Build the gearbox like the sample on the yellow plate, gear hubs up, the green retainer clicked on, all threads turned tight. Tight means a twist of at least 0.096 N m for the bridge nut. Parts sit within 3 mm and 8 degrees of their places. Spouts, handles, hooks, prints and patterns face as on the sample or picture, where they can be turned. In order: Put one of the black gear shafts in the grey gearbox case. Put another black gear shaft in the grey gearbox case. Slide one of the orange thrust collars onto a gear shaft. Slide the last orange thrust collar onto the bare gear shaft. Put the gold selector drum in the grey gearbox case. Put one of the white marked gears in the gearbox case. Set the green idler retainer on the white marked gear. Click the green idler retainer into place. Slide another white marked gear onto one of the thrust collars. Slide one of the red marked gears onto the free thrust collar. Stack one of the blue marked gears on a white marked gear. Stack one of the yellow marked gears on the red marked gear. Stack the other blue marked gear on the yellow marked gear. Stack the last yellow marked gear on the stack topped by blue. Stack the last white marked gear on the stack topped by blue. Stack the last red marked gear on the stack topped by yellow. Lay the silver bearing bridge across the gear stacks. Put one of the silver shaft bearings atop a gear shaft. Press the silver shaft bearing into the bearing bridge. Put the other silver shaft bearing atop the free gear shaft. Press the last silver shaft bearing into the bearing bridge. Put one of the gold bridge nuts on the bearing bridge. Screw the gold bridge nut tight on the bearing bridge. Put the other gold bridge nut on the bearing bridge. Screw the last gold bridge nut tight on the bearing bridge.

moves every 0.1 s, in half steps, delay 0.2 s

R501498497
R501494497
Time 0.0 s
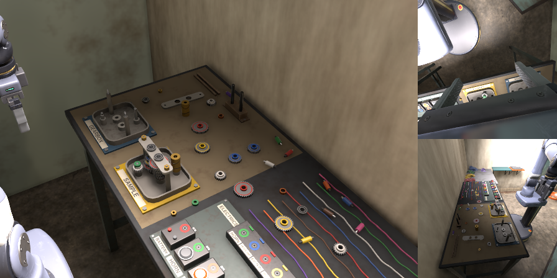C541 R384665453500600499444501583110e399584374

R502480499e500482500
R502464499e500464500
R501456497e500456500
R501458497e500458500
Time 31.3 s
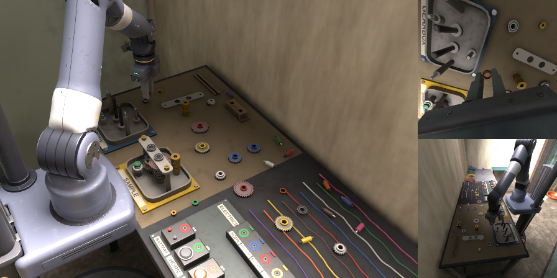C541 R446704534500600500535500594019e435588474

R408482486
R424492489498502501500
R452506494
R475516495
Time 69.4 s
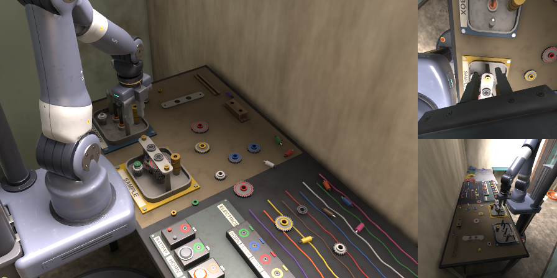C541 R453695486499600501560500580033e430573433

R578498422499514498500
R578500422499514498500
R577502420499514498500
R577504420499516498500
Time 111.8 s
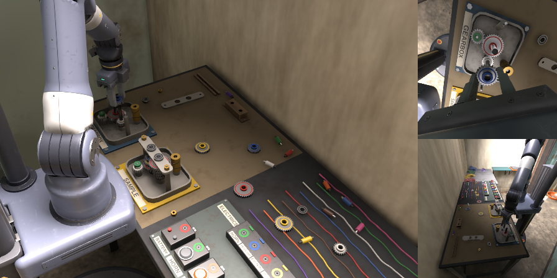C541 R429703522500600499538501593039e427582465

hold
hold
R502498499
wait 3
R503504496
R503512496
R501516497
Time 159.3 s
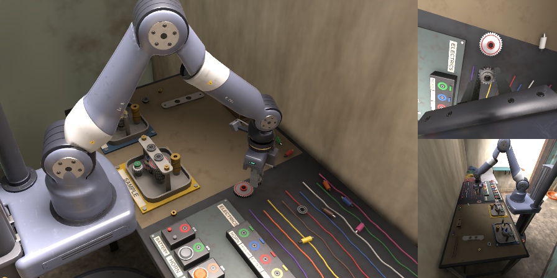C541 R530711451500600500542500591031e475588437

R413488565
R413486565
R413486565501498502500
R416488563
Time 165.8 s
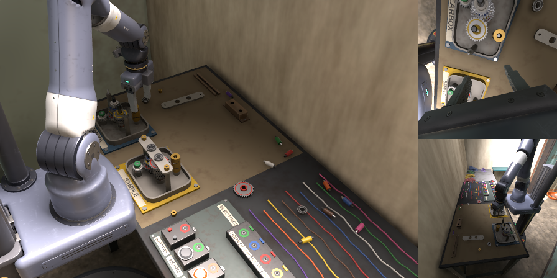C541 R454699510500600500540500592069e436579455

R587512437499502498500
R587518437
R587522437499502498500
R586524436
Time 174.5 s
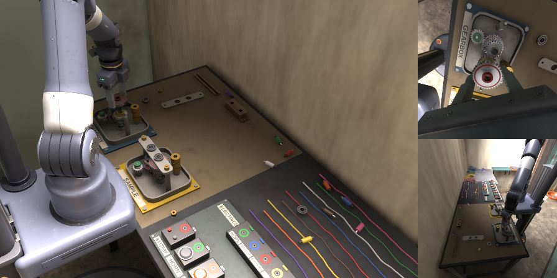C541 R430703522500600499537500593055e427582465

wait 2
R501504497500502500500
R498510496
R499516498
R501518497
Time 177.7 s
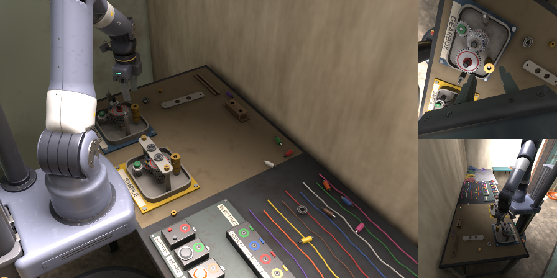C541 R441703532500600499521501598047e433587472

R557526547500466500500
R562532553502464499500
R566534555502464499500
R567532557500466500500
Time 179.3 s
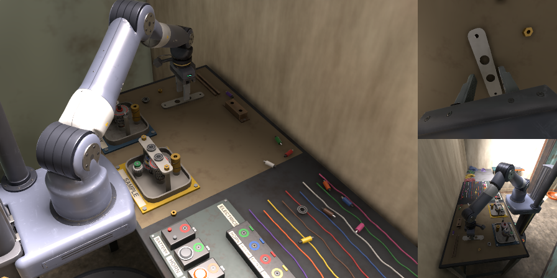C541 R478726565500600500451500587047e454621499

hold
hold
hold
R498496496
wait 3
R499512498
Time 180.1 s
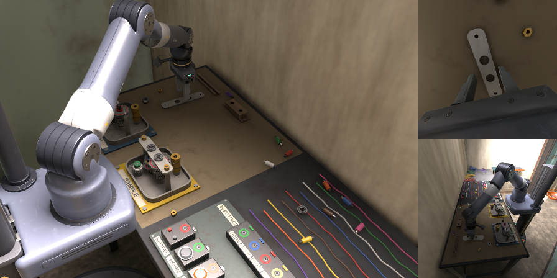C541 R478726565500600500451500587047e454621498

R499526498
R499530498
R499526498
R498514496
R498504496
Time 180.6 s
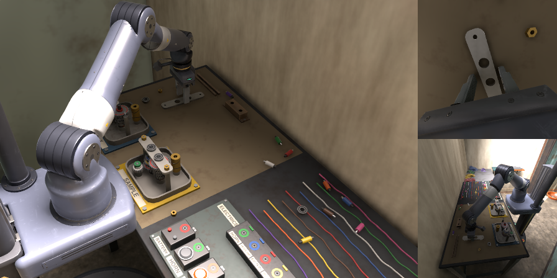C541 R478731565500600500451500587047e454624500

hold
R501498497500502500460
R501498497500502500460
R501498497500500500460
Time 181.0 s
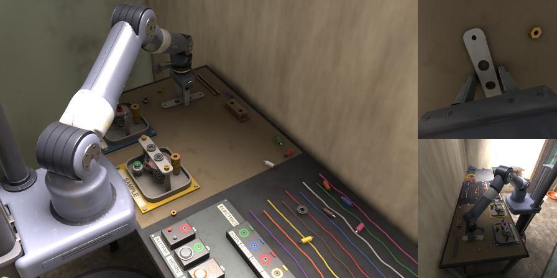C541 R478733565500600500451500587047e454625500

R499498498500500500463
hold
hold
hold
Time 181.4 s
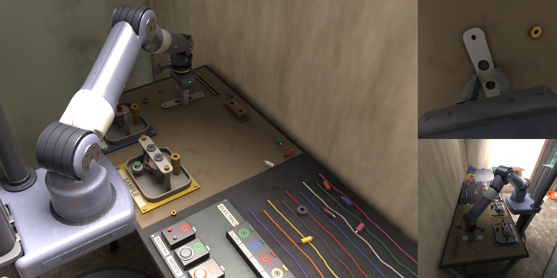C541 R478733565500600500452500587033e454625500

hold
R498484496
R498470496
R491456491
R483450486
R481456485500510500500
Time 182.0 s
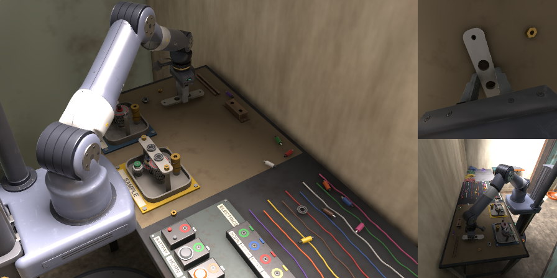C541 R477728564500600500452500587033e453621499

R482474483500522500500
R475480479500530500500
R468478474500532500500
R461476469500534500500
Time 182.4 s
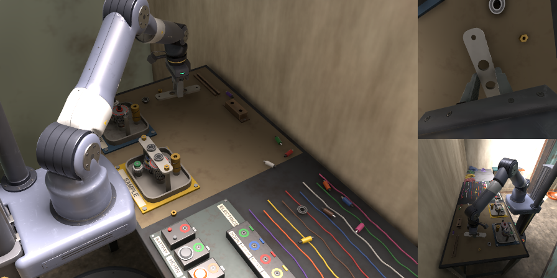C541 R473721561500600500464500593033e450614495

R457476466500536500500
R457474466500536500500
R457474466501536502500
R457474466501536502500
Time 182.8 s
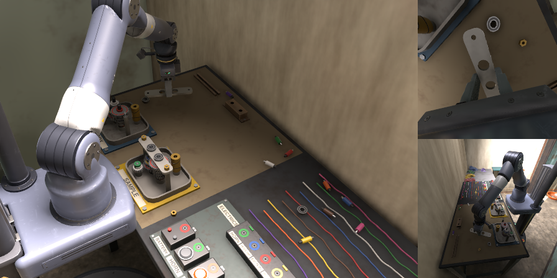C541 R464716554501600500490500600033e445605491

R457476466498536501500
R456476465498536501500
R457476466500536500500
R457474466500536500500
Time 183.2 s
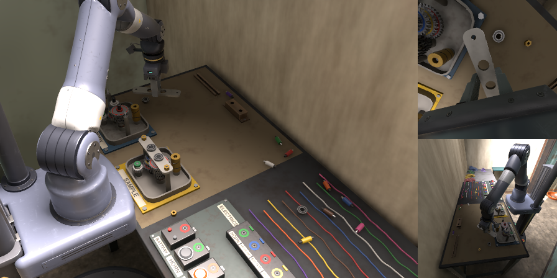C541 R456712548500600500514500599033e441600486

R459474465500536500500
R460476467500536500500
R463480470500536500500
R468482474501536502500
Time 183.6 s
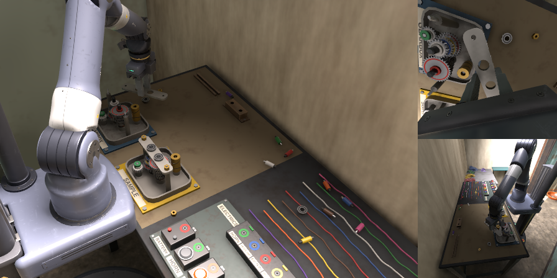C541 R446707541501600500541500591033e436593480

R472484477499534503500
R470484478498530501500
R468484474500524500500
R460482467500526500500
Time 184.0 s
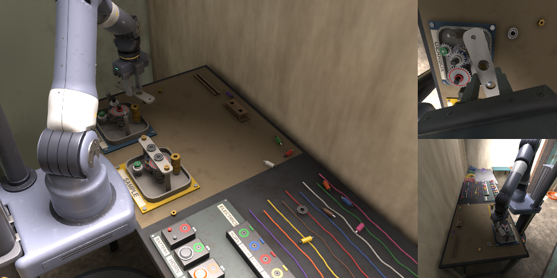C541 R439703536500600500563500577033e432588475

R452480462500530500500
R460486467498530501500
R471496475498526501500
R482508483500516500500
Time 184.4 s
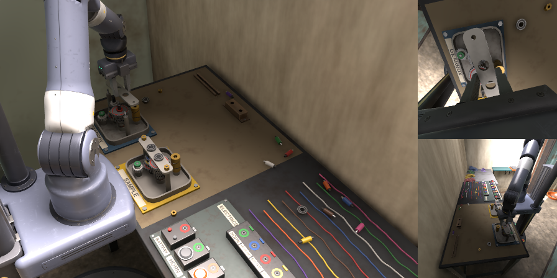C541 R429700529500600499580500560033e427583467

R490514490500506500500
R494510494
hold
hold
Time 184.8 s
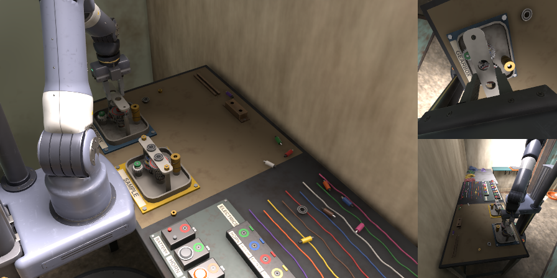C541 R426702526500600499584500554033e426583467

R502498499
hold
hold
R502500499
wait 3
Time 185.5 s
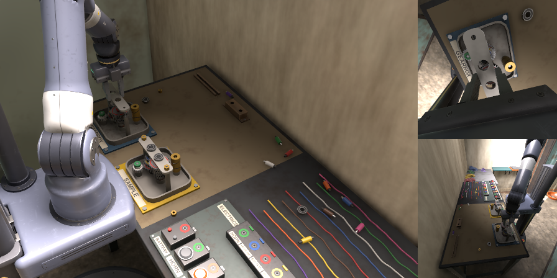C541 R427702526500600499584500554033e426584468

R501504497
R501510497
R499514498502502499500
R499516498
R501520497500500500500
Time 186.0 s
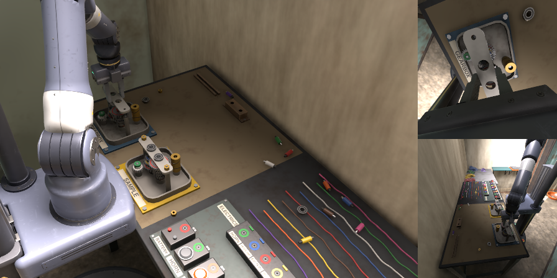C541 R427704526500600499584500554033e426584469

R502520499
R502516499
R501512497
R501508497
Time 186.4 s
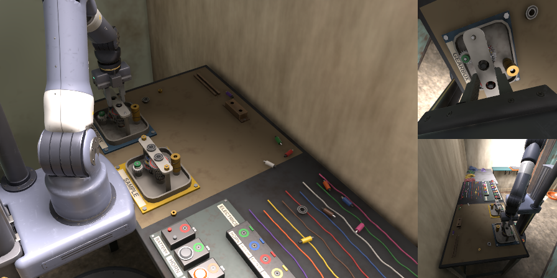C541 R427709527500600499584500554033e426586472

hold
hold
R501502497500500500510
R501502497500500500508
hold
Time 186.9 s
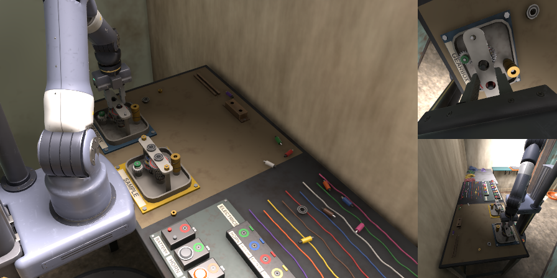C541 R427709526501600499584500554033e426586472

hold
hold
hold
R499486498
R500470500
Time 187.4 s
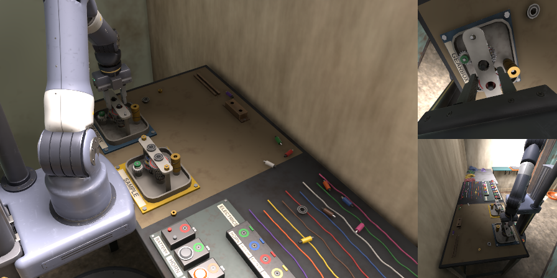C541 R427710526501600499584500554041e426586472

R503450505
R508442511
R515460524
R521488539
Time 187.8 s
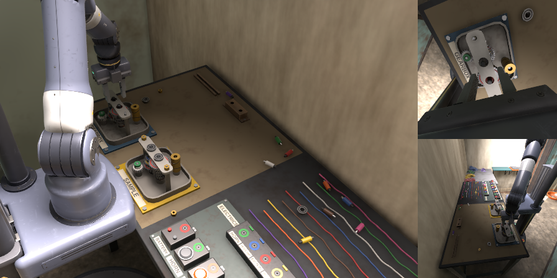C541 R427700528501600499584500554041e426583467

R528512556501500502500
R534522563
R532530560
R529538555
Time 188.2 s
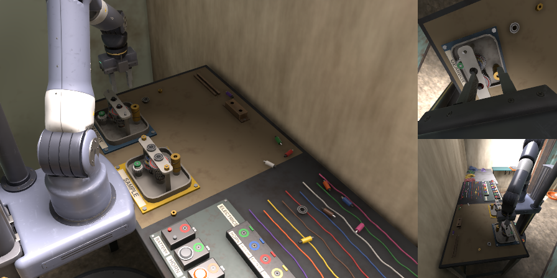C541 R433701539500600499584501554041e429588475

R530550561
R536560571502498499500
R536566567
R530564556
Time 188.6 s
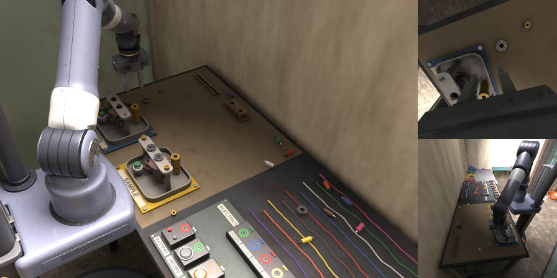C541 R440712554500600499584501554041e433600489

R519552535
R509536516
R501514502
hold
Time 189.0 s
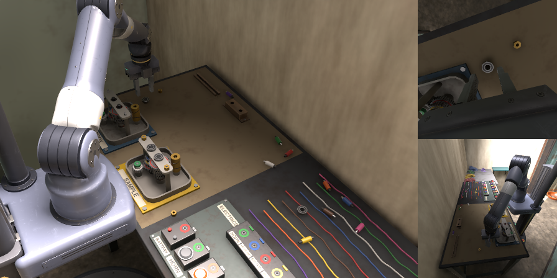C541 R444724562500600500584500554041e436612497

hold
hold
R501500497
hold
R499506498
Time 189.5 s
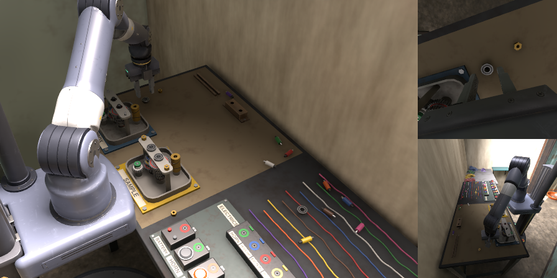C541 R444724562500600500584500554041e436612498

R499520498
R499530498
R500530500
R499522498
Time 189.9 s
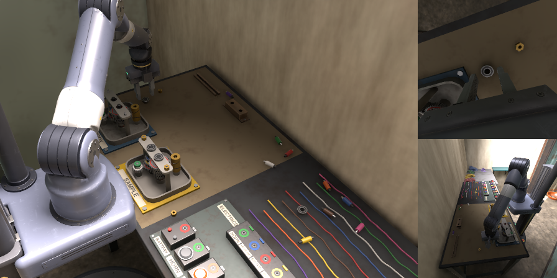C541 R444727562500600500584500554041e436613498

R499510498
hold
R501498497
R501498497500500500460
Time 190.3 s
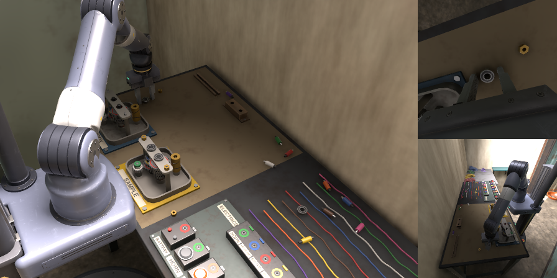C541 R444731562500600500584500554041e436616500

hold
hold
hold
hold
hold
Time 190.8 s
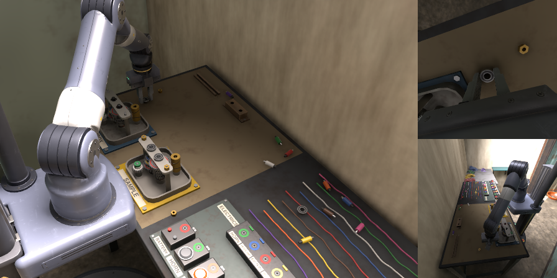C541 R444731562500600500584500554026e436616500

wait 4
R498498496
hold
hold
hold
R501486497
R500470496
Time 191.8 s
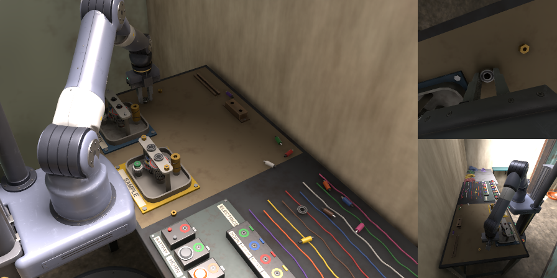C541 R444731562500600500584500554026e436616500

R494446489
R486428478
R473424458
R462428441
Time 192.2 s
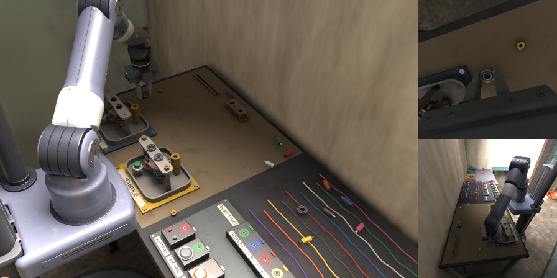C541 R443723561500600500584500554026e435612498

R455430433
R454436432
R461450439
R468462449
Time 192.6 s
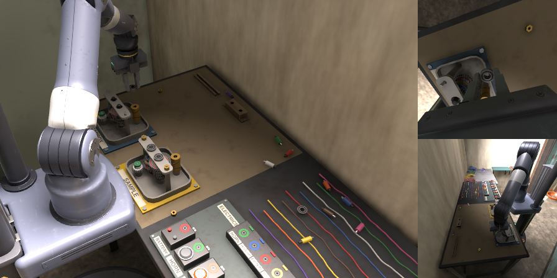C541 R434706547500600500584500554026e429594482

R471472454
R472478456
R475482457
R477490462
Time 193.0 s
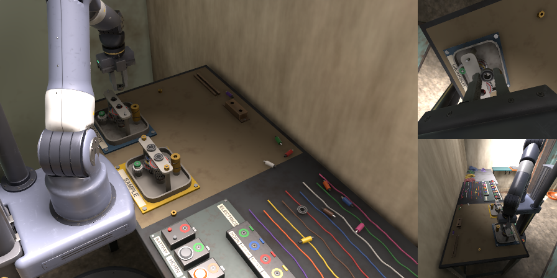C541 R427700537500600500584500554026e426586472

R485504476497500499500
R493516488
R499514494
R501504497
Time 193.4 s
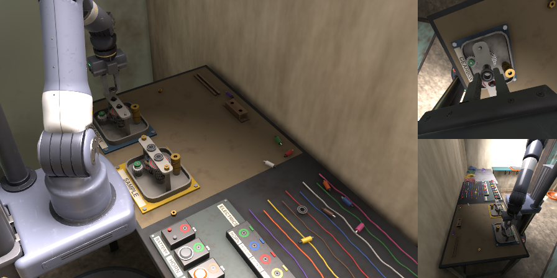C541 R423701531501600499584500554026e424585470

hold
hold
R501504497
R501510497
R501516497
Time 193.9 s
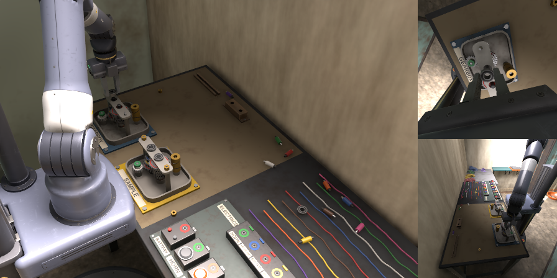C541 R423701531501600499584500554026e424585470

R501516497
R501512497
R502510499
R502508499
